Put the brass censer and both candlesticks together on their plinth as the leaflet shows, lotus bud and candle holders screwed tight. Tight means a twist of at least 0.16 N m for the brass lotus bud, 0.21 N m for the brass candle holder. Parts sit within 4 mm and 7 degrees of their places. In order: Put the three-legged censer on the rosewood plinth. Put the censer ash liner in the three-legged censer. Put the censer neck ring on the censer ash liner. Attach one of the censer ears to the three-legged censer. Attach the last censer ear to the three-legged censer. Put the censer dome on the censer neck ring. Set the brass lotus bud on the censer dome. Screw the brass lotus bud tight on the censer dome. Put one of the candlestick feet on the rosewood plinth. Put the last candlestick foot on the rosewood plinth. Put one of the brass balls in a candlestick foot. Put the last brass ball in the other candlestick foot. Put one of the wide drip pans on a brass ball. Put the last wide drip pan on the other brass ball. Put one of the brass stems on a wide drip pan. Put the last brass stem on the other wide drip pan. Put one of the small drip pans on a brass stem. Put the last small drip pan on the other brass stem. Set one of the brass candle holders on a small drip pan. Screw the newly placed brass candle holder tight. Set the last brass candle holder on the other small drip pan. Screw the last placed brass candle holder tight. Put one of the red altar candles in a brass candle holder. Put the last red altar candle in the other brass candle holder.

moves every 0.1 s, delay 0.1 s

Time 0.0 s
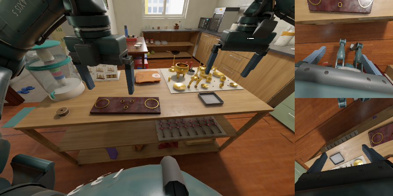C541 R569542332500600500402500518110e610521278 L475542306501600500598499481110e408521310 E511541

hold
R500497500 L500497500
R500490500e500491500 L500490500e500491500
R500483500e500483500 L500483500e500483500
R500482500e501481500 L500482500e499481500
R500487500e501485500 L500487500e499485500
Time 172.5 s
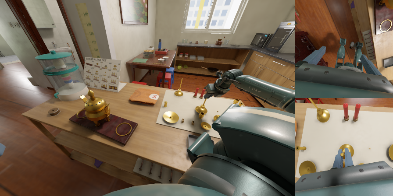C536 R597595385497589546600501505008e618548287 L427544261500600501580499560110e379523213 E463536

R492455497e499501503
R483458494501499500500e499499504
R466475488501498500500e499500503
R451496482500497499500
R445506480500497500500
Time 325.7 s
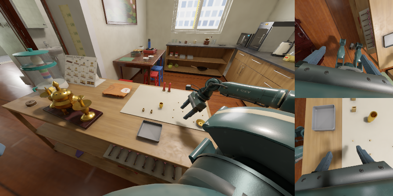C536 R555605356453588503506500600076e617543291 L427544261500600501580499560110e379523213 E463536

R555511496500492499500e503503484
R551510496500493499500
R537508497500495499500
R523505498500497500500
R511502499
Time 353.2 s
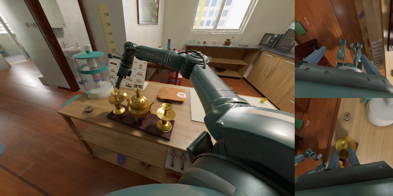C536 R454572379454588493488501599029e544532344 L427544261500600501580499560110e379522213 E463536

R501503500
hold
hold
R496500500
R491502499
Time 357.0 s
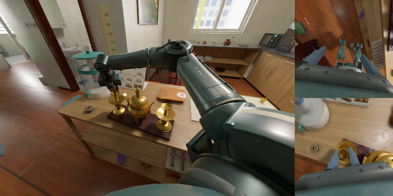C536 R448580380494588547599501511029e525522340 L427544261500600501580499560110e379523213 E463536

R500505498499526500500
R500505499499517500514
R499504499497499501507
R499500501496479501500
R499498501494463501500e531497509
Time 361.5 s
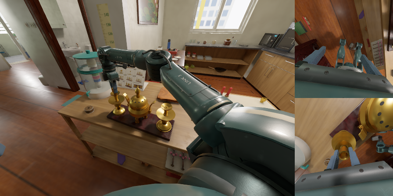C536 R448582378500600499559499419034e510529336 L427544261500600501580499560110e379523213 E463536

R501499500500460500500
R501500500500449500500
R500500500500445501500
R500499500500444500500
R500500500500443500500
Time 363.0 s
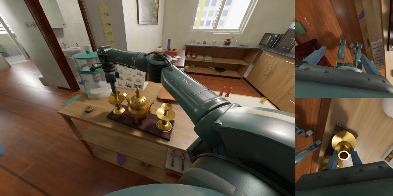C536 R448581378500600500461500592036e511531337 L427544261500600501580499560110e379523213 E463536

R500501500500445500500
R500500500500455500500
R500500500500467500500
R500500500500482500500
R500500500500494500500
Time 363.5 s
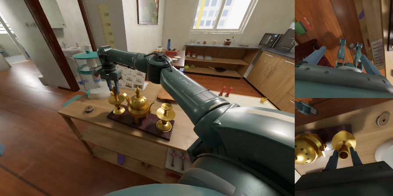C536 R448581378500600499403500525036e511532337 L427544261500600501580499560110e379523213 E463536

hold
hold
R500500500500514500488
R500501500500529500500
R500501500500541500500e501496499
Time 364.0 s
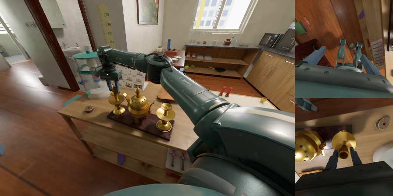C536 R448581378500600499404500528035e511532337 L427544261500600501580499560110e379523213 E463536

R499501500500551500500
R499502500500555500500
R499502500500556500494
R499502500500557500500
R499502500500557500500
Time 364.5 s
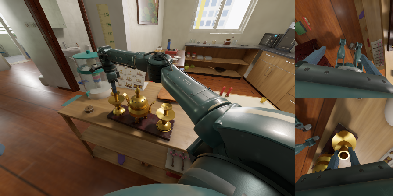C536 R448581378500600499467501594029e511531337 L427544261500600501580499560110e379523213 E463536

R499502500500557500500
R499502500500556500500
R499502500500556500500
R499502500500556500500
R500502500500557500500
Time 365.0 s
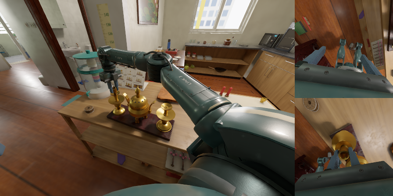C536 R448581378500600500576500565029e511530337 L427544261500600501580499560110e379523213 E463536

R499502500500556500500
R499502500500556500500
R499502500500556500500
R500502500500556500500
R500502500500555500500e500495499
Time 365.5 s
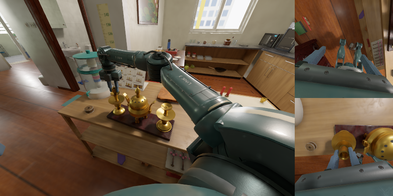C536 R448581378500600500597500474029e511530337 L427544261500600501580499560110e379523213 E463536

R499502500500546500500
R499502500500532500515
R499501500500506500507
R500499501500479500500
R501498500500460500500
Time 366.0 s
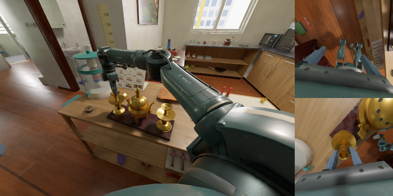C536 R448582378500600500561500421041e511529336 L427544261500600501580499560110e379523212 E463536

R501499500500448500500
R500500501500444500500
R500500500500444500500
R500500500500444500500
R500500500500444500500
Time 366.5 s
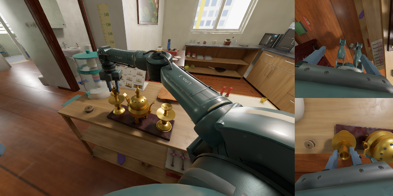C536 R448581378500600500600500503036e511529337 L427544261500600501580499560110e379523213 E463536

R499501500500443500500
R500500500500444500500
R500500500500444500500
R500500500500444500500
R500500500500444500500
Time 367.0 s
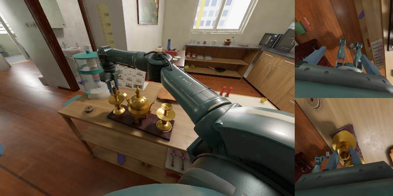C536 R448581378500600500544500590036e511531337 L427544261500600501580499560110e379523213 E463536

R500500500500444500500
R500500500500443500500
R500500500500443500500
R500500500499444500500
R500500500499445500500
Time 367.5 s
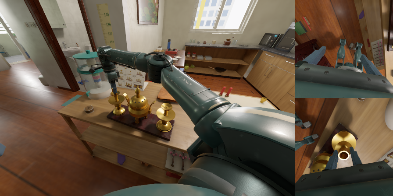C536 R448581378500600500442500581036e511532337 L427544261500600501580499560110e379523213 E463536

R500500500500454500500
R500500500500467500500
R500500500500482500500
R500500500500494500500
R500500500
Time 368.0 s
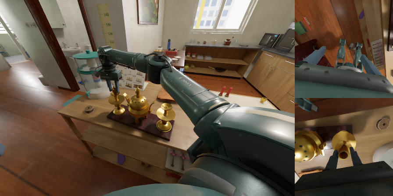C536 R448581378500600499402500521036e511532337 L427544261500600501580499560110e379523213 E463536

hold
R500500500500503500488
R500501500500514500500
R500501500500527500500
R499501500500541500500
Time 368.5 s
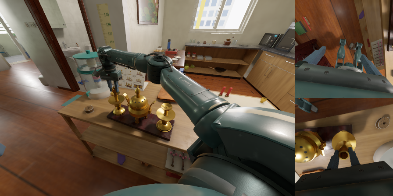C536 R448581378500600499404500529029e511532337 L427544261500600501580499560110e379523213 E463536

R499502500500551500500
R499502500500555500495e500496499
R499502500500556500500
R499502500500557500500
R499502500500557500500
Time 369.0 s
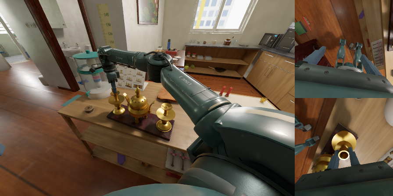C536 R448581378500600499467500594029e511531337 L427544261500600501580499560110e379523213 E463536

R499502500500556500500
R499502500500556500500
R499502500500557500500
R499502500500556500500
R499502500500556500500
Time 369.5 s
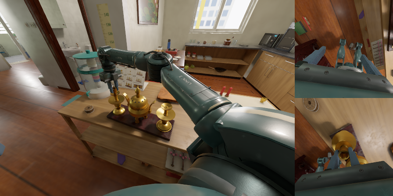C536 R448581378500600500568500573029e511530337 L427544261500600501580499560110e379523213 E463536

R499502500500556500500
R499502501500557500500
R499502501499556500500
R500502500500556500500
R500502500500555500500
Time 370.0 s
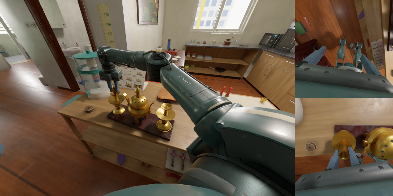C536 R448581378500600499597500474029e510530337 L427544261500600501580499560110e379523213 E463536

R500502501500546500500
R499502501500531500514
R500501501500505500508
R500500500500480500500
R500498500500460500500
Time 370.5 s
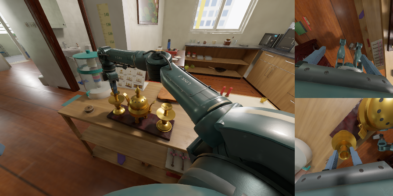C536 R448582378500600499561500421039e511529337 L427544261500600501580499560110e379523213 E463536

R500499500500448500500
R500500500500444500500e500498500
R501501500500444500500
R500500500500444500500
R500500500500444500500
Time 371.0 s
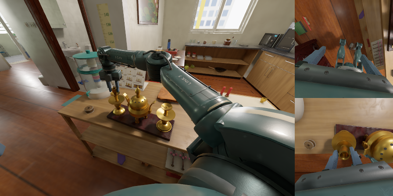C536 R448582378500600499600500503037e511529337 L427544261500600501580499560110e379523213 E463536

R500500500500443500500
R500500500500444500500
R500500500500444500500
R500500500500443500500
R500500500500443500500
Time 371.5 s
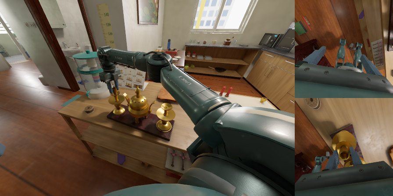C536 R448582378500600500545500589037e511531337 L427544261500600501580499560110e379523213 E463536

R500500500499444500500
R500500500499444500500
R500500500500444500500
R500500500500444500500
R500500500500446500500
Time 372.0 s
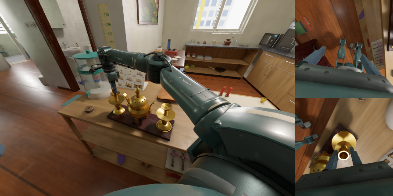C536 R448581378500600499442501581037e511532337 L427544261500600501580499560110e379523213 E463536

R500500500500455501500
R500500500500466500500
R500500500500481500500
hold
hold
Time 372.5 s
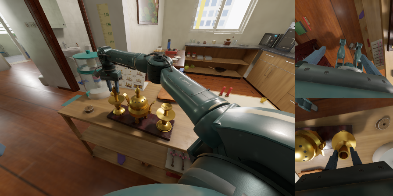C536 R448581378500600500402500520037e511532337 L427544261500600501580499560110e379523213 E463536

R500501500500514500487
R500501500500529500500
R500501500500542500500
R499501500500551500500
R499501500500555500500
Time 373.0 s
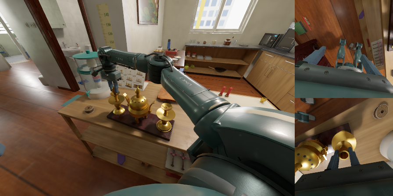C536 R448582378500600500417500556029e511532338 L427544261500600501580499560110e379523213 E463536

R499502500500556500500e499496499
R499502500500557500500
R499502500500557500500
R499502500500557500500
R500502500500556500500
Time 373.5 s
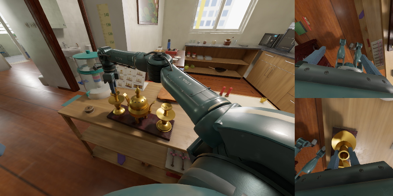C536 R448582378500600500510500599029e511531337 L427544261500600501580499560110e379523213 E463536

R500502500500556500500
R499502500500556500500
R499502500500556500500
R499502500500557500500
R499502500500556500500
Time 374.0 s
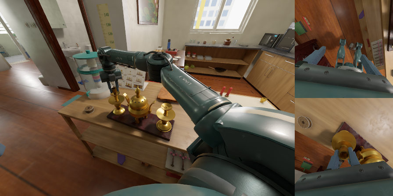C536 R448582378500600500593500538029e511530337 L427544261500600501580499560110e379523213 E463536

R499502500500556500500
R500502500500557500500
R500502500500554500500
R499501500500546500500
R499501500500532500515
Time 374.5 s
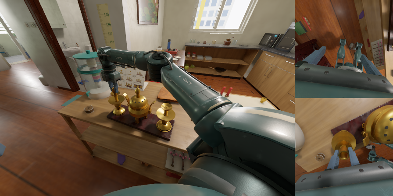C536 R448582378500600500577500437029e511530337 L427544261500600501580499560110e379523213 E463536

R500500500500505500508
R500500500500479500500
R500499501500460500500
R500499501500448500500
R500500500500444500500
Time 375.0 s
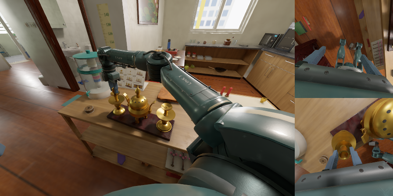C536 R448582378500600500581500442037e511530337 L427544261500600501580499560110e379523213 E463536

R501500500500444500500e499498501
R500500500499443500500
R499500500500443500500
R500501500500443500500
R501500500500444500500
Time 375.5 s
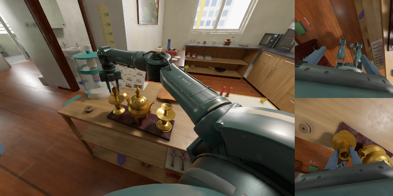C536 R448582378500600499590500544037e510530337 L427544261500600501580499560110e379523213 E463536

R500500500500444501500
R500500500500444501500
R500500500500444500500
R500500500500444500500
R500500500500443500500
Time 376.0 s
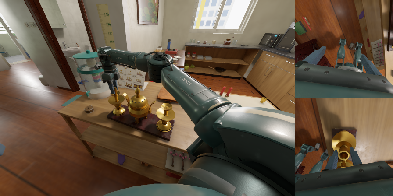C536 R448582378500600499503501600037e511531337 L427544261500600501580499560110e379523213 E463536

R500500500500444500500
R500500500500444500500
R500500500500446500500
R500500500500455500500
R500500500500467500500
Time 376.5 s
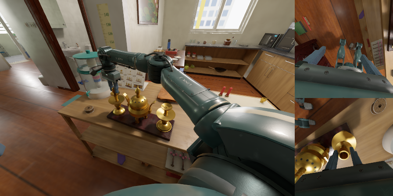C536 R448582378500600499413500550037e511532337 L427544261500600501580499560110e379523213 E463536

R500500500500482500500
R500500500500494500500
hold
hold
R500500500500513500487
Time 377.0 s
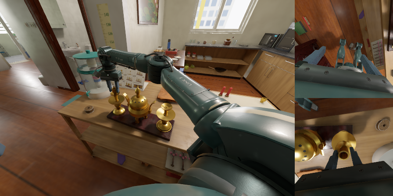C536 R448582378500600499402500520037e511532337 L427544261500600501580499560110e379523213 E463536

R500501500500528500500
R500501500500542500500
R499501500500552500500
R499501500500555500500
R499502500500556500500e499496499
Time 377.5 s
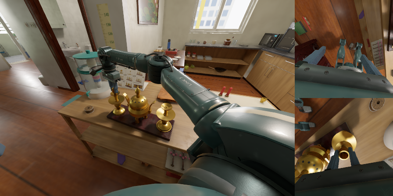C536 R448582378500600499431500572029e511532337 L427544261500600501580499560110e379523213 E463536

R499502500500556500500
R499502500500557500500
R499502500500557500500
R500502500500557500500
R500502500500556500500
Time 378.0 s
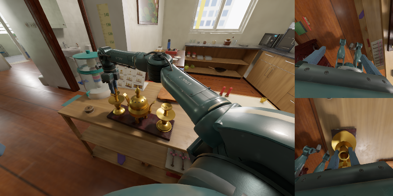C536 R448582378500600500531501595029e511531337 L427544261500600501580499560110e379523213 E463536

R500502500500556500500
R499502500500557500500
R499502500499556500500
R499502500499556500500
R499502500500557500500
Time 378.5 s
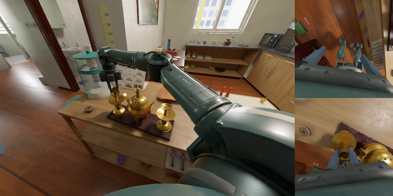C536 R448582378500600499599500517029e511530337 L427544261500600501580499560110e379523213 E463536

R499502500500556500500
R500502500500554500500
R499502500500545500500
R499501500500531500514
R499500500500506500508
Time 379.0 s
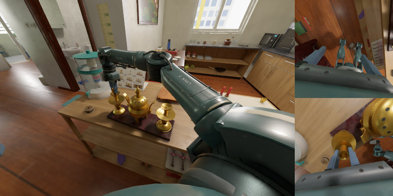C536 R448582378500600499562500422029e511530337 L427544261500600501580499560110e379523213 E463536

R500499500500479500500
R501499500500460500500
R501500500500449500500
R500500500500445500500
R500500500500443500500
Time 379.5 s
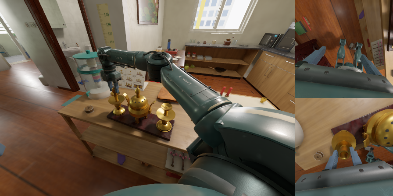C536 R448582378500600499592500460037e511530337 L427544261500600501580499560110e379523213 E463536

R500500500500443500500
R500500500500444500500
R500500500500444500500e499498500
R500500500500444500500
R499499500500444500500
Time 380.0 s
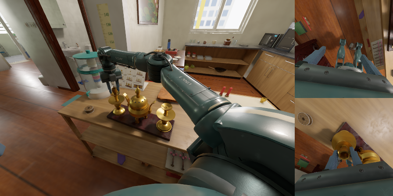C536 R448582378500600499578500563037e511531337 L427544261500600501580499560110e379523213 E463536

R500500500499444500500
R500500500500444500500
R500500500500444501500
R500500500500443500500
R500501501500443500500
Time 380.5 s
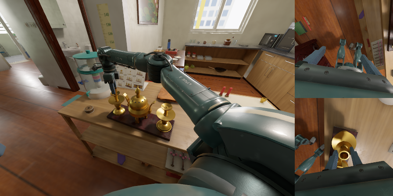C536 R448582378500600499482501598037e511531337 L427544261500600501580499560110e379523213 E463536

R500501500500444500500
R500500500500446500500
R500500500500455500500
R500500500500467500500
R500500500500481500500
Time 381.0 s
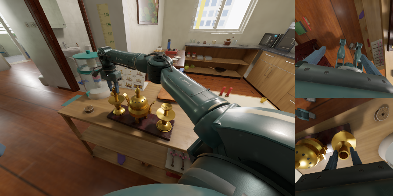C536 R448582378500600500407500536037e511532337 L427544261500600501580499560110e379523213 E463536

hold
hold
R500500500500514500487
R500501500500529500500
R500501500500542500500
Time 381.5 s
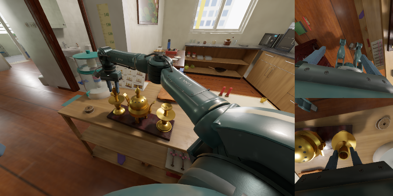C536 R448582378500600500404500528036e511532337 L427544261500600501580499560110e379523213 E463536

R499501500500551500500
R499501500500555500500
R499502500500556500500
R499502500500556500500
R499502500500556500500e499497499
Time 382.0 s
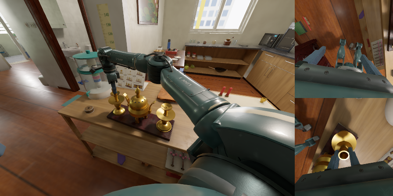C536 R448582378500600500467500595029e511532337 L427544261500600501580499560110e379523213 E463536

R499502500500556500500
R499502500500556500500
R499502500500557500500
R499502500500557500500
R500502500500557500500
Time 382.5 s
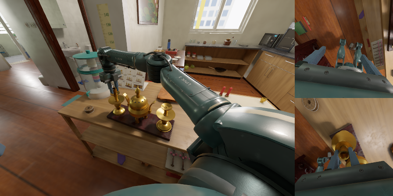C536 R448582378500600499568500573029e511531337 L427544261500600501580499560110e379523213 E463536

R500502500500556500500
R499502500500556500500
R499502500500556500500
R499502500500556500500
R500501500500555500500
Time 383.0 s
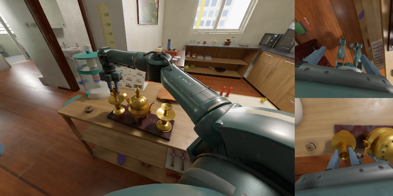C536 R448582378500600499593500464029e511530337 L427544261500600501580499560110e379523213 E463536

R500501500500546500500e498496500
R500501500500531500514
R499500500500506500508
R500499501500483500500
R500499500500467500500
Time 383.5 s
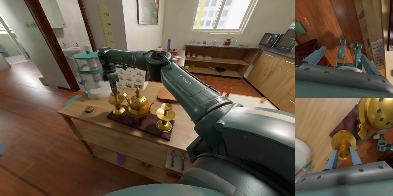C536 R448582378500600499561500421037e511529337 L427544261500600501580499560110e379523213 E463536

R501500500500459500500
R500500500500453500500
R500500500500449500500
R500500500500447500500
R500500500500447500500
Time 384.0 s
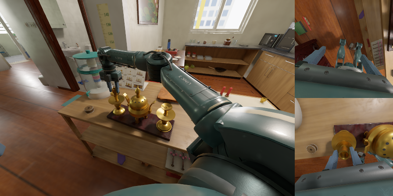C536 R448582378500600499599500488037e511530337 L427544261500600501580499560110e379523213 E463536

R500500501500451500500
R500500500500455500500
R500500500500463500500
R500500500500471500500
R500500500500484500500
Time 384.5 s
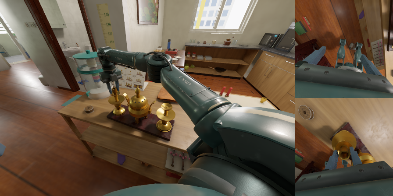C536 R448582378500600499572500569037e511531337 L427544261500600501580499560110e379523213 E463536

R500500500500495500500
hold
hold
R500500499500500500482
R500501499500501500500
